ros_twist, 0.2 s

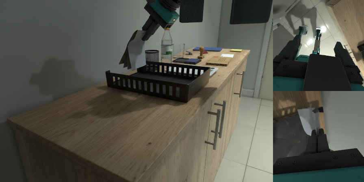R 364 -566 933, 47 -47 -75, 52 -53 67, 7. L 402 -76 993, 0 0 -100, 0 -100 0, 94. Camera 521 124 987, -17 -93 -34, -98 19 -3

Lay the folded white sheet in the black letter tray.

right_twist: {linear: {x: -0.038, y: -0.225, z: -0.045}, angular: {x: -0.12, y: -0.07, z: 0.00}}
right_gripper: {position: 0.007}
left_twist: {linear: {x: 0.000, y: 0.000, z: 0.000}, angular: {x: 0.00, y: 0.00, z: 0.00}}
left_gripper: {position: 0.094}
